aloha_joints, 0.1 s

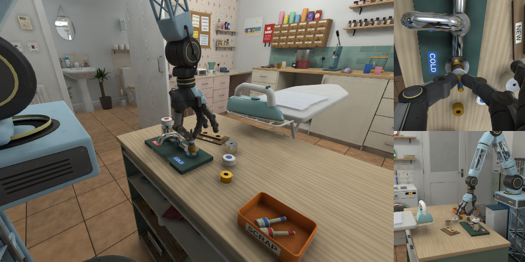R joints -2 22 1 138 -3 15 8, 505 20 108, 9 0 -100, 100 -4 9, 3, tips 0 -15 176, 30 94 176, 0 11 177, -30 94 176. Torso joints 477. Camera 129 -455 386, 59 70 -40, 76 -65 -1
[-0.037, 0.383, 0.014, 2.416, -0.051, 0.257, 0.139, 0.02, 0.000, -0.015, 0.176, 0.030, 0.094, 0.176, 0.000, 0.011, 0.177, -0.030, 0.094, 0.176, 0.477]

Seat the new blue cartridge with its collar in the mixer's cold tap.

[-0.043, 0.417, 0.009, 2.419, -0.054, 0.222, 0.143, 0.00, 0.000, -0.007, 0.172, 0.030, 0.095, 0.176, 0.000, -0.001, 0.173, -0.030, 0.094, 0.176, 0.476]
